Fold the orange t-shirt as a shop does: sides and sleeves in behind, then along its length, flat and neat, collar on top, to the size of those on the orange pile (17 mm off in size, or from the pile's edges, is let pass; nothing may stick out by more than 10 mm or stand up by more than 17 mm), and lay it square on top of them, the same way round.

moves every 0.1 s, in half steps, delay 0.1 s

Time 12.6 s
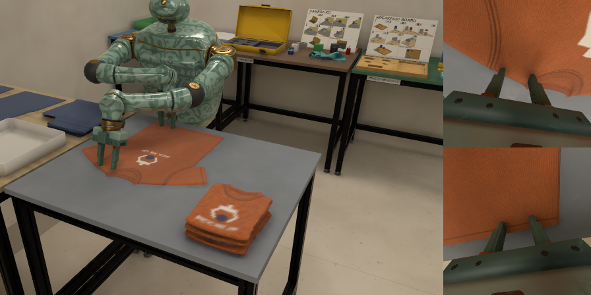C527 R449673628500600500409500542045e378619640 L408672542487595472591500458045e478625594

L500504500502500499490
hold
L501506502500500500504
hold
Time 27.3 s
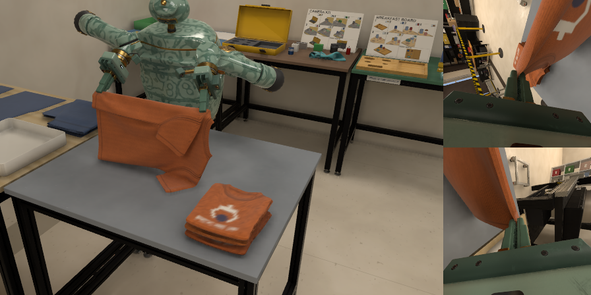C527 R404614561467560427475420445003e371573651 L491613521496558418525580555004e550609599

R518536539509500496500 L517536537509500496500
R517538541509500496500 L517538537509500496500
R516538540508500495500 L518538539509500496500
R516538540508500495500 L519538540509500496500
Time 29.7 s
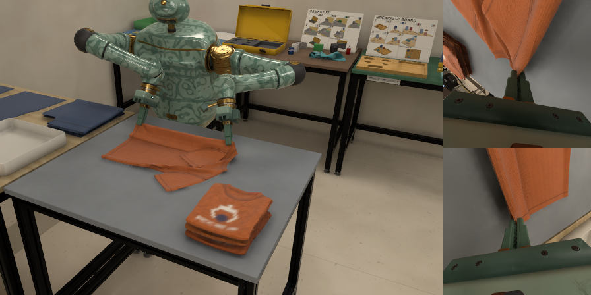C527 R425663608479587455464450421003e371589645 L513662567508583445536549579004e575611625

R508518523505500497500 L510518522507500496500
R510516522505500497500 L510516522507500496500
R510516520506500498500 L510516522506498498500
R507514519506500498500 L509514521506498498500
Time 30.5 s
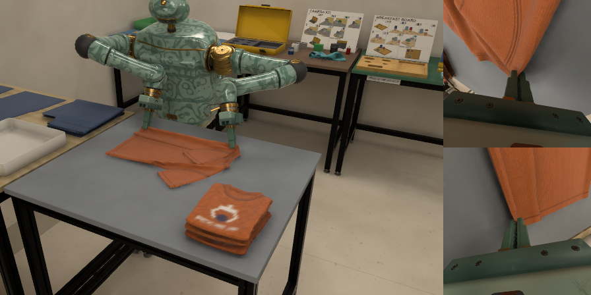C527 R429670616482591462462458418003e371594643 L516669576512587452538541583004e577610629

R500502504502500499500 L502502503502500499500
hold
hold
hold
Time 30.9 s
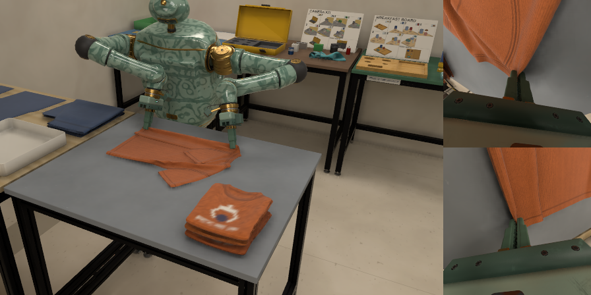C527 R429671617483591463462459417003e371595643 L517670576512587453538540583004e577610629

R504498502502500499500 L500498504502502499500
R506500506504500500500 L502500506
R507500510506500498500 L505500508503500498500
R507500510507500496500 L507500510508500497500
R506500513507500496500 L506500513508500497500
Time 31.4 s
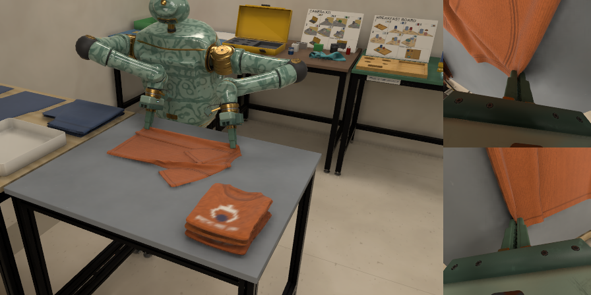C527 R430671618484592465461462416003e372596643 L517670578513588454539538584004e577610629

R506500513508500497500 L506500513507500496500
R507500515509500496500 L509500513508500495500
R508500512509500496500 L508500512509500496500
R507500510508500497500 L505500511508500497500
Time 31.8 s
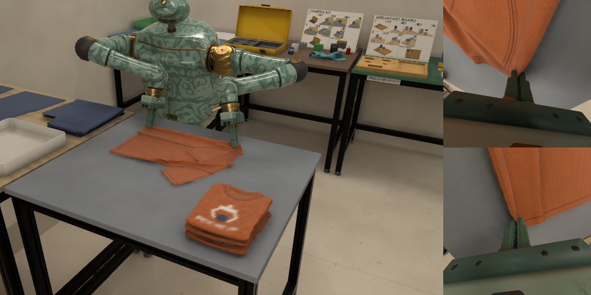C527 R432671620486595471460468414003e371597643 L519670580515590459540532586004e577609630

R505500511505500497500 L505500511506500498500
R505500511505500497500 L507500510505500497500
R505500508506500498500 L505498508505500497500
R503500505
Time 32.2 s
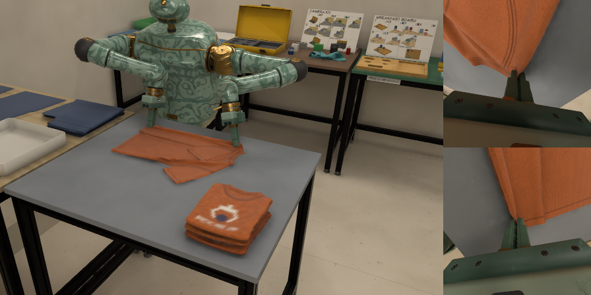C527 R433671623489596475460473413003e370598643 L520670582517592463541527587004e577609630

L501500502
hold
hold
hold
R500500500500500500514 L501498502500500500515
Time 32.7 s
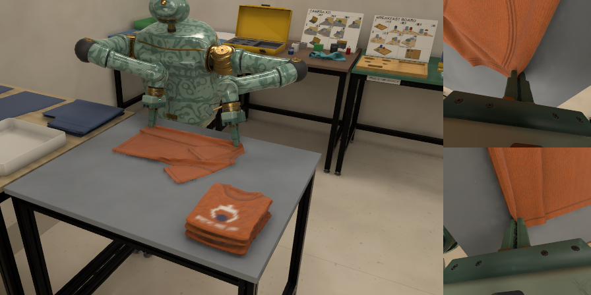C527 R433671623489597477460474412003e371598643 L520670583517592465541526588004e577609630

R500500500500500500508 L501498502500500500507
hold
R501498502499500498494
R501498502499500498494
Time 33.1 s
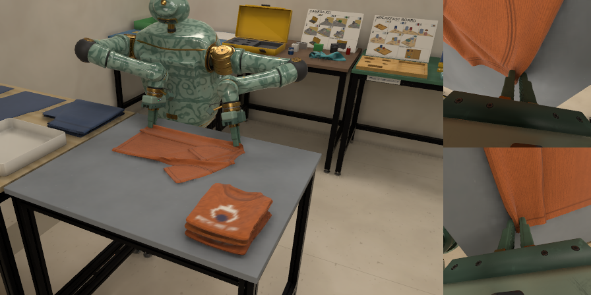C527 R433671623489597477460474412011e371598643 L520670583517592465541526588011e577609630

R498500501500500500500 L498500501
R498500501500500500507
hold
R500498500500500500511 L500498500500500500511
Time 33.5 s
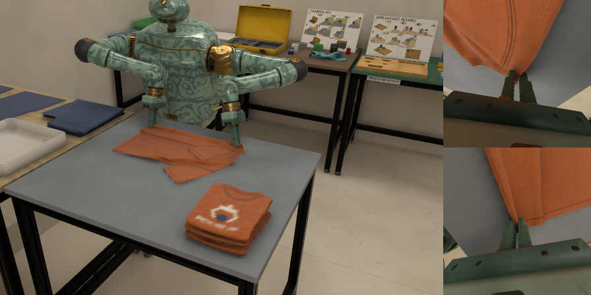C527 R433671623489597476459474412011e370598643 L520670583517592465541526588011e577609630

hold
hold
R501500502
hold
hold
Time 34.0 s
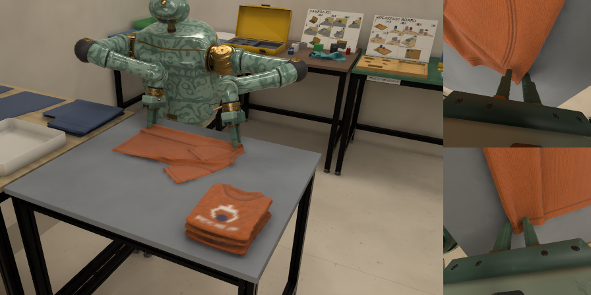C527 R433671623489597477459474412022e370598643 L520670583517592465541526588022e577609630

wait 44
R500498500500500500504 L501500502500500500505
hold
hold
hold
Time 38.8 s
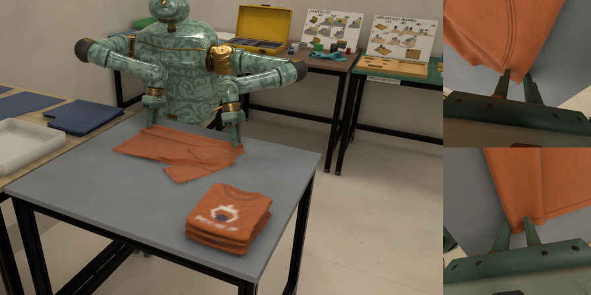C527 R433671623489597477459474412026e370598643 L520670583517592465541526588027e577609630

L498496501
R499490503502500499500 L499488503503500501500
R500478504503500498503 L499478503506500501503
R502472503505500497500 L499472503506500501500
R501470502505500497500 L498470504506500501500
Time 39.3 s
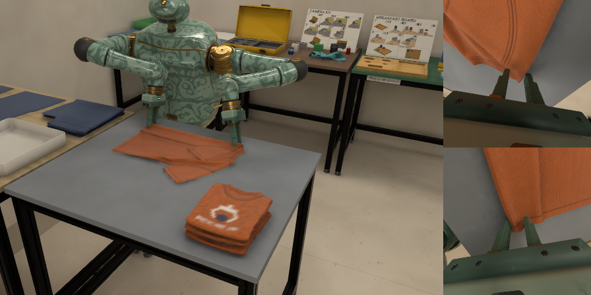C527 R433669623490597478459476412029e370597643 L520668583517593467541524588030e577609630

R499468503506500498500 L498468504508502502500
R500468504506500498504 L499468506508502502503
R502470503505500497500 L500470504507500503500
R501476502503500498500 L499476503506500501500
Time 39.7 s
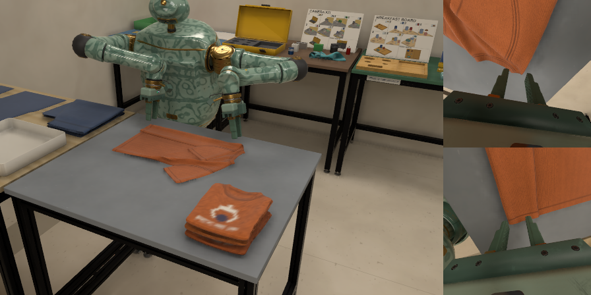C527 R434662624492598482459480411033e368594644 L520661584515595472541520589033e577608630

R501486502 L498486501
hold
hold
R500500500502500499500
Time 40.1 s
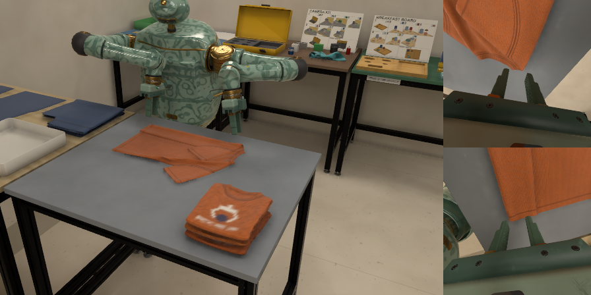C527 R434659624493598484459482411033e368592645 L520658584515595474541518589033e577608630

hold
R498498501500500500500
L500498500501500502504
R496494493 L493492493503500501500
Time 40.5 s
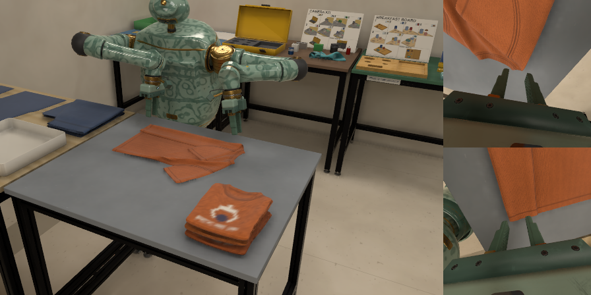C527 R434659624493599484459483411033e367592645 L520658584515595474541518589033e577608630

R494490483501500502504 L485488484504500502500
R490486478503500501500 L480484477504500502500
R488484474 L475482473504500502500
R487484468502500499500 L470480469504500502500
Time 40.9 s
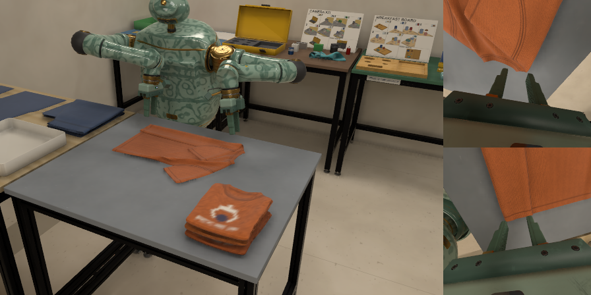C527 R432657621493599485459484410037e367591646 L517656581513596477541516590037e575609625

R485484467503500498500 L466480465505502504500e468506454
R485484462503500498500 L462480460505502504500
R483484459503500498500 L461480458505500504500
R481488455504500500500 L457486456508500505500
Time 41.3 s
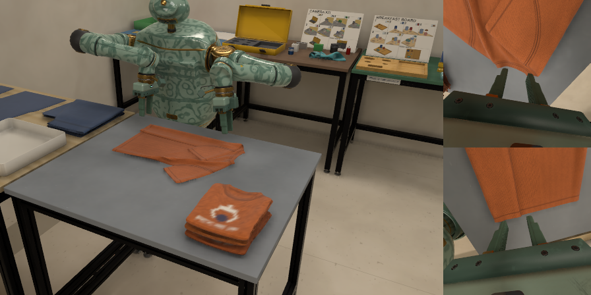C527 R429654613494599488458486410037e366590646 L510651573511597481542513590037e568611615

R482492454504500500504 L454490454508500505505
R482494454503500498500 L450496452505502504500
R480498454503500498500 L449498450505502504500
R481500453503500498500 L449498450506500506500
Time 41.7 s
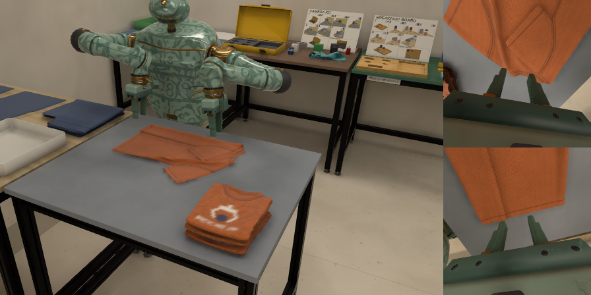C527 R425652603495600491458490410041e367590646 L499649563508599487542509590042e557613604

R481502453503500498500 L446500449506500506500
R482502454503500498500 L447502451505500504500
R481504455503500498500 L450502452505500504503
R482506457 L450504452505500504500
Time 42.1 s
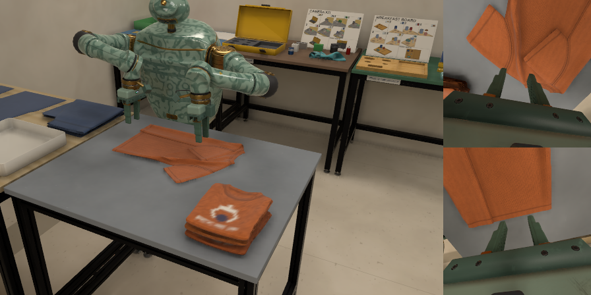C527 R420652592497600495458494409041e370591644 L487649551505600493542505591042e543614595

R484506460502500499500 L451506453503500505497
R486508464503500498500 L454506458502500503500
R487508465 L457506463502500503500
R488508467502500499500 L461506466502500503500
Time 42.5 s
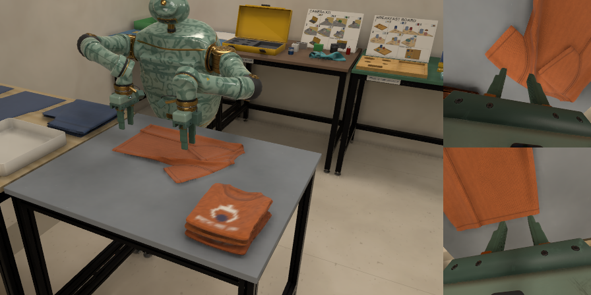C527 R416654583499600498458498409041e375594642 L476651541502600497542502591041e528615589

R490510473 L466508470502500503500
R491510479500500500500 L471508474501500502500
R492506484500500500500 L478506481501500502504
R496502491 L488502489
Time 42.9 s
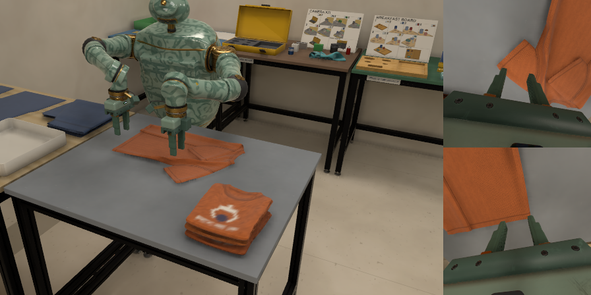C527 R414656577499600500458499409041e380597640 L468652534500600500542499591041e515615587

L498500497
L501498502498500501497
hold
hold
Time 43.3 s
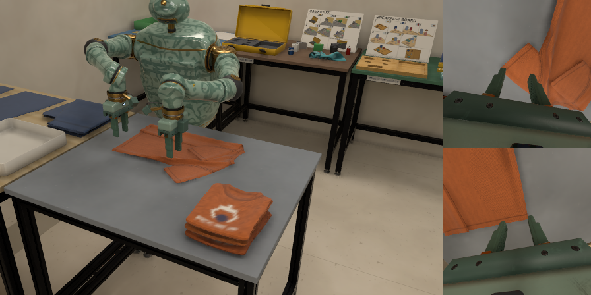C527 R413657575499600500458499409041e381597640 L467653533500600501542500591042e512615587

L500500500
hold
hold
R497510502502500499489 L507512493499500498494
R493520504 L513526487
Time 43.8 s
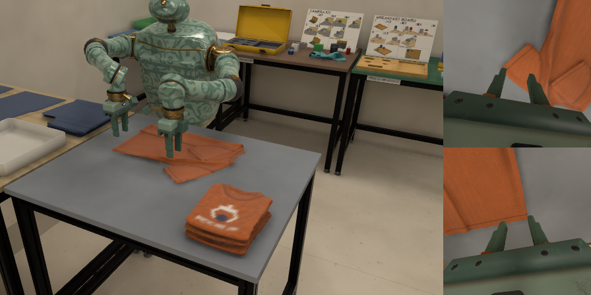C527 R413657575499600500458499409041e381597640 L467653532499600500542500591042e512615587

R493526504 L514534484
R492526505499500498500 L515536483
R492528505 L514536484
R493528504 L512534485
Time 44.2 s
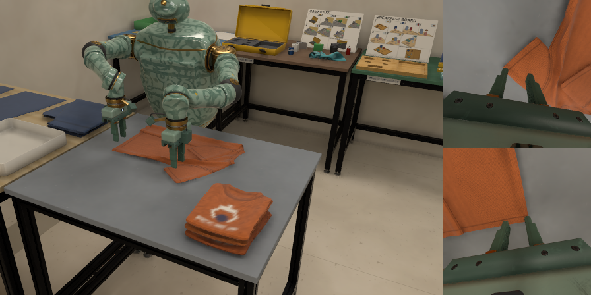C527 R411663576500600500458500409030e378600640 L470661529500600500542499591036e511618587

R495524503 L510530489
R498522504 L506526494499500498500
R499518503 L503520498
R498514501 L501516502
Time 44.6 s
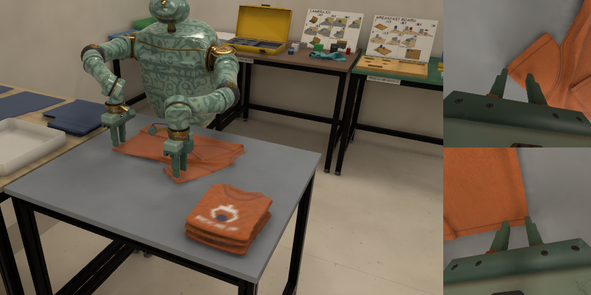C527 R411669577500600500458500409030e377604640 L472669526501600500542499591036e510622587

R498512501 L501510502
R501508502 L500506500
R501504502
L499500503
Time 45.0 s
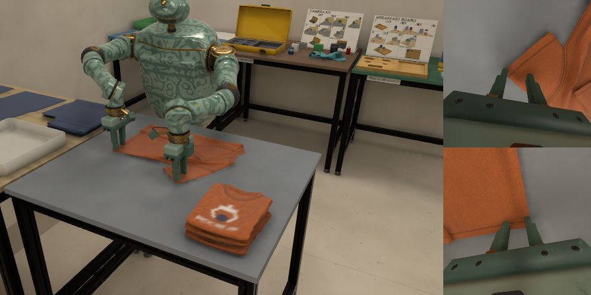C527 R410671577500600500458500409030e377605640 L472671526501600500542499591036e510623588

hold
hold
hold
R500502500 L501502502
R500504500498502501500 L503506501499502503500
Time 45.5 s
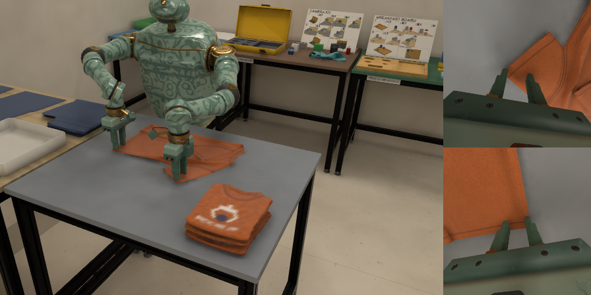C527 R410671577500600500458500409030e377606640 L472671526501600500542500591036e510623588

R501506502 L503506501
R499506503 L502506503
R498508501 L502508503
R500508500 L501508502
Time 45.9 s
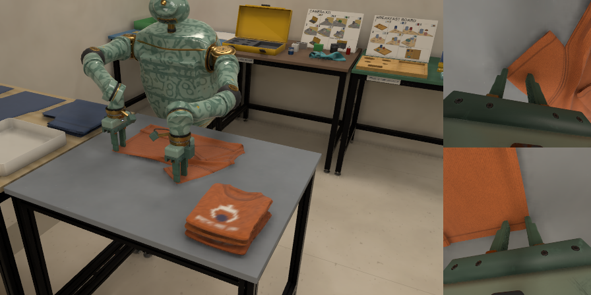C527 R410673577500600499457499409030e377606640 L472673527500600500543500590036e511624588

R501498502 L500498500
hold
hold
hold
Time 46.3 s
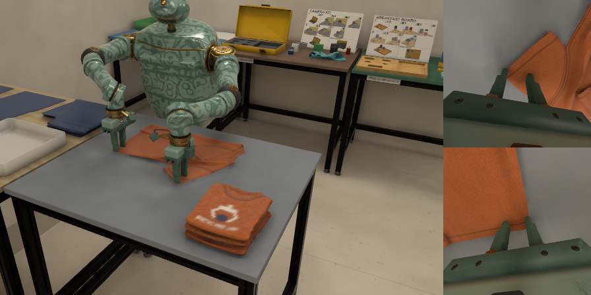C527 R410673577500600499458499409030e377606640 L472673527500600500543500590036e511624588

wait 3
R500502500 L501500502
L501504502
R501502502 L501506502
R501504502 L500506500
L500508500
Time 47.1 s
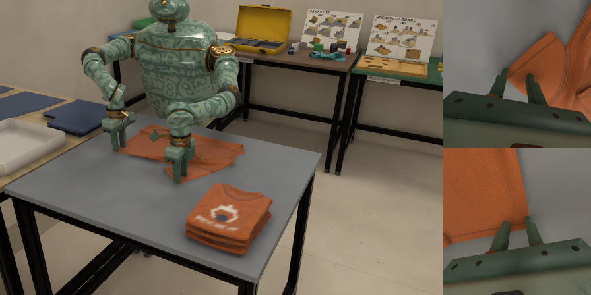C527 R410673577500600499457499409030e377607640 L472673527499600500543500590036e511624588

R500506500
L501506502
R500504500503500501494 L501506502500500500492
hold
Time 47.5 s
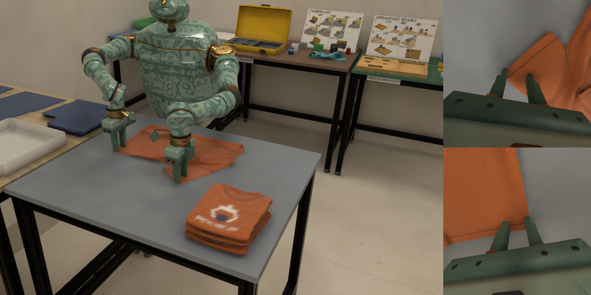C527 R410673577500600500457500409025e377607640 L472673527499600500543501590031e511624588

R501506502500500500500 L500506500502500499490
L500506500502500499503
R500504500
hold
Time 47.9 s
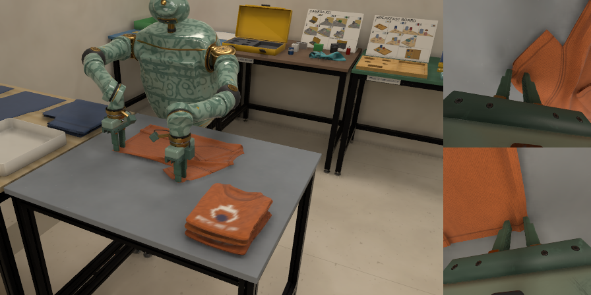C527 R410673577500600500457500409024e377607640 L472673527500600500543500590031e511624588

R500506500500500500496 L500506500500500500491
hold
L501506502500500500503
hold
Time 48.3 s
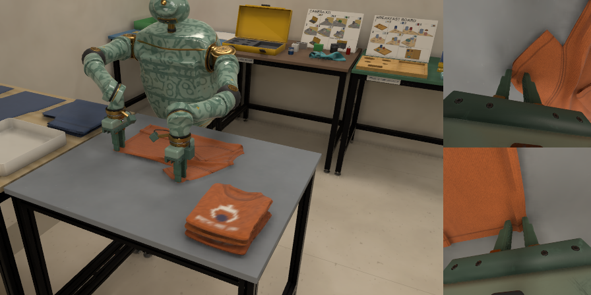C527 R410673577500600500457500409021e377607640 L472673527499600500543500590024e511624588

R500504500500500500495 L502506499500500500492
hold
R500506500
hold
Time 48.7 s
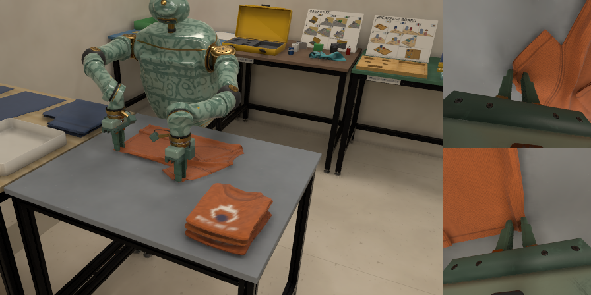C527 R410673577500600500457500409016e377607640 L472673527499600500543501590017e511624588

R500506500500500500495 L500506500502500499495
hold
R500504500500500500497 L501506502500500500496
hold
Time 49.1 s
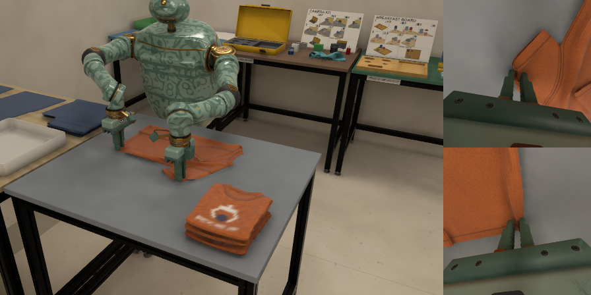C527 R410673577500600500457500410008e377607640 L472673527499600500543500590008e510624588

R500506500500500500497 L500506500500500500497
hold
hold
hold
hold
hold
hold
hold
hold
hold
L500508500
hold
L500506500
hold
hold
hold
hold
hold
hold
hold
hold
hold
hold
hold
hold
L500508500
hold
L500506500
hold
hold
hold
hold
hold
hold
hold
hold
hold
hold
hold
L500508500
hold
L500506500
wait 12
R500502500 L501498502500498500500
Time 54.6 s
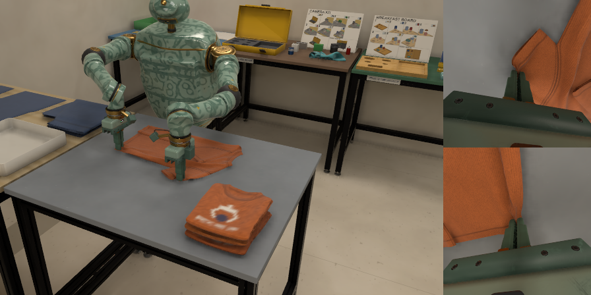C527 R410673577500600500457500410003e377607640 L472673527499600500543500590004e511624588

R501498502498498501500 L501488502497498499500
R501496502495498503500 L501480502496498500500
R499492503495500503500 L500474504
R499490503494500502500 L503472505497500502500
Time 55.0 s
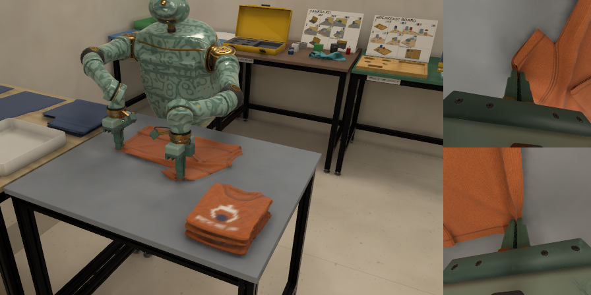C527 R410673577498600498458497409003e376606640 L472670527499600498541502591004e513624588

R501490502494500502500 L503472505495500503500
R502490503495500503500 L503470508495500503500
R502490506493500504500 L505470511495500503500
R500488504492500503500 L504468514494500502500
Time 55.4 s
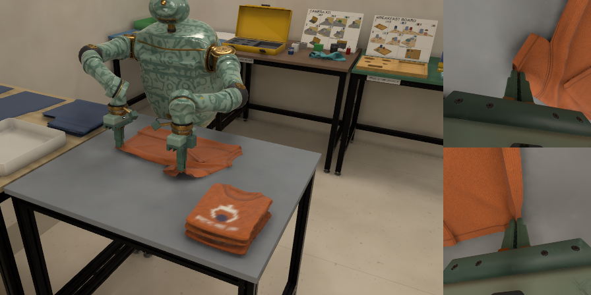C527 R411670577496600493458492409003e374604641 L473664528497600494541506591004e517622588

R502488503492500503500 L507468515494500502500
R502488506492500503500 L509468518495500503500
R503488508493500504500 L509468521495500503500
R504488509493500504500 L508468523495500503500
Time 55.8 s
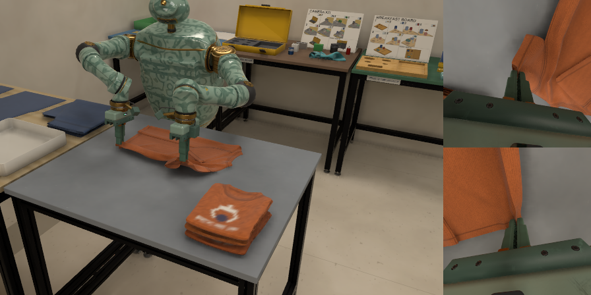C527 R411668578494599487459486410003e372602642 L475657532495599489541512590003e524621589

R504490509491500504500 L512468526495500503500
R504490509491500504500 L514470529495500503500
R505490511492500503500 L516472532494500502500
R505490511491500504500 L516474535493500504500
